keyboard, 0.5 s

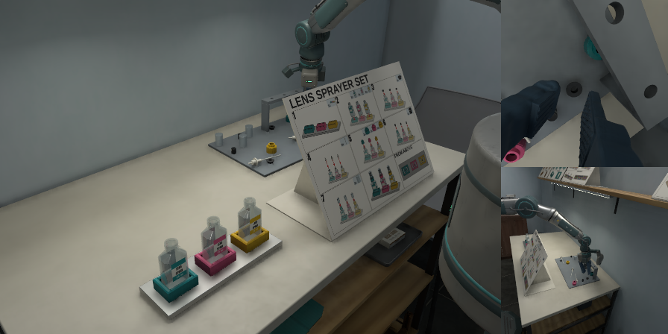R 184 463 1262, 4 97 24, 16 -24 96, 26. Base. Camera 532, 0 48 88, 100 1 0

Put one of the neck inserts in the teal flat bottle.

> d4 f39 w11
